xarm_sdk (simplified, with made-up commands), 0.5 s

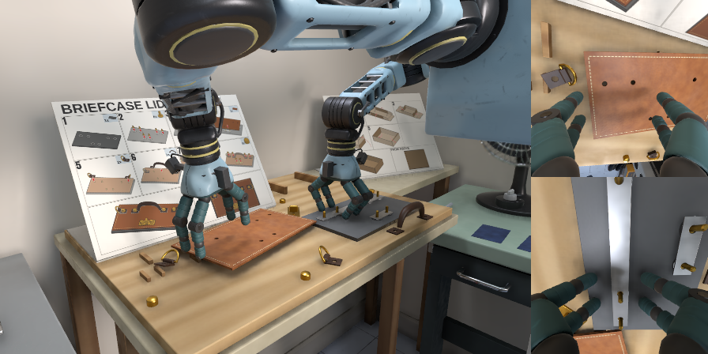R 328 31 29, 0 0 -100, -100 0 0, 51, tips 19 -34 120, 19 33 120, -19 33 120, -19 -33 119. L 359 336 65, 3 -17 -98, 18 -97 17, 97, tips 19 57 131, 19 -56 131, -19 -57 132, -19 55 131. Base. Camera -135 660 314, 72 -64 -26, -67 -75 -1
right.set_servo_cartesian([327.8, 30.7, 29.0, -179.9, -0.1, -90.0])
right.set_gripper_position(388)
right.move_thumb(18.6, -34.1, 119.6)
right.move_index(18.6, 33.1, 119.6)
right.move_middle(-18.6, 32.6, 119.6)
right.move_ring(-18.6, -32.9, 119.5)
left.set_servo_cartesian([359.2, 335.9, 64.8, 169.9, 0.1, 10.5])
left.set_gripper_position(735)
left.move_thumb(18.6, 56.9, 131.4)
left.move_index(18.6, -55.8, 131.4)
left.move_middle(-18.6, -57.1, 131.7)
left.move_ring(-18.6, 55.3, 131.2)
base.move(0.0, 0.0, 0.0)

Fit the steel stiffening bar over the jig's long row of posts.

right.set_servo_cartesian([331.5, 41.0, 54.5, -179.7, -0.3, -86.4])
right.set_gripper_position(849)
right.move_thumb(18.6, -66.7, 131.2)
right.move_index(18.6, 76.9, 126.3)
right.move_middle(-18.6, 67.9, 130.3)
right.move_ring(-18.6, -66.9, 131.0)
left.set_servo_cartesian([359.7, 335.3, 64.5, 169.9, 0.1, 10.4])
left.set_gripper_position(711)
left.move_thumb(18.6, 55.0, 130.6)
left.move_index(18.6, -54.9, 130.8)
left.move_middle(-18.6, -55.2, 131.2)
left.move_ring(-18.6, 55.2, 130.7)
